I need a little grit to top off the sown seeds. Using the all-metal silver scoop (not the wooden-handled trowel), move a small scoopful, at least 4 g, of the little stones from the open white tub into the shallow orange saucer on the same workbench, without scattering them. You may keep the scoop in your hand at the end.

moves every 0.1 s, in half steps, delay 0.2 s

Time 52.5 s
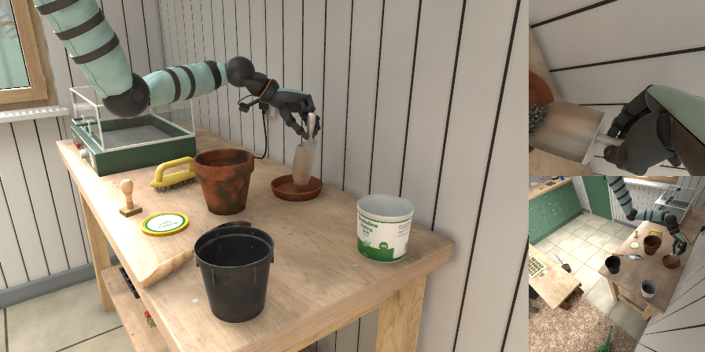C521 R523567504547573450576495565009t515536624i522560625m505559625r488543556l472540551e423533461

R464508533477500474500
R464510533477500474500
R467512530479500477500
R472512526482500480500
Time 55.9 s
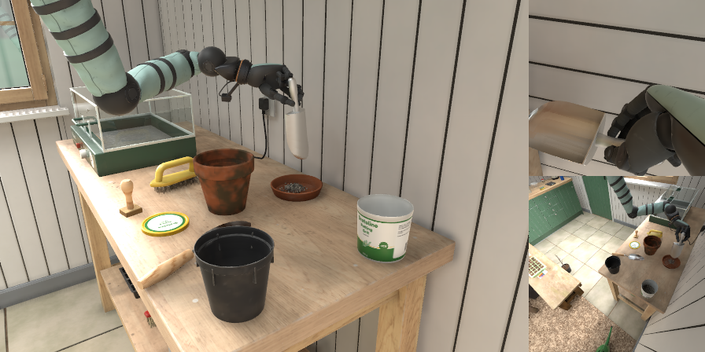C521 R515547509564549441571490569009t515536624i522560625m505559625r488543556l472540551e416532467

hold
hold
hold
hold
hold
hold
hold
hold
hold
hold
Rt504523491
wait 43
Rt502523491
hold
hold
hold
hold
hold
hold
hold
hold
hold
hold
hold
hold
hold
hold
hold
hold
hold
hold
hold
hold
hold
hold
hold
hold
hold
hold
hold
hold
hold
hold
hold
hold
hold
hold
Rt504523491m500488494
hold
hold
hold
hold
hold
hold
hold
hold
hold
hold
hold
hold
hold
hold
hold
hold
hold
hold
hold
hold
hold
hold
hold
hold
hold
hold
hold
hold
hold
hold
hold
hold
Rt502523491
done
